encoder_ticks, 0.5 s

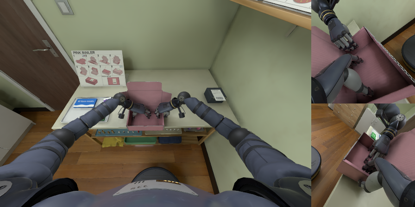R joints 40 27 -55 83 77 -64 -54, 499 -46 819, 1 5 -100, 3 100 5, 21, tips 15 32 123, 21 67 125, 4 68 125, -12 70 122, -28 66 109. L joints 40 31 -56 79 81 -62 -60, 510 102 795, 1 -1 -100, -4 100 -1, 96, tips 15 8 124, 21 -101 126, 4 -105 124, -13 -102 121, -28 -100 105. Torso joints 745. Base. Head 0 52. Camera 123 0 1450, 62 0 -79, 0 -100 0
2500,2352,1424,2994,2925,1323,1439,21,15,32,123,21,67,125,4,68,125,-12,70,122,-28,66,109,2502,2406,1410,2952,2972,1342,1361,96,15,8,124,21,-101,126,4,-105,124,-13,-102,121,-28,-100,105,745,0,0,2048,2047,2639

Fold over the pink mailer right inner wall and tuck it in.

2477,2364,1457,2985,2984,1338,1377,3,16,43,120,21,58,123,4,60,123,-12,68,121,-28,64,109,2500,2401,1404,2938,2967,1340,1357,94,15,6,124,21,-101,125,4,-103,125,-13,-103,121,-28,-101,104,745,0,0,2048,2046,2639
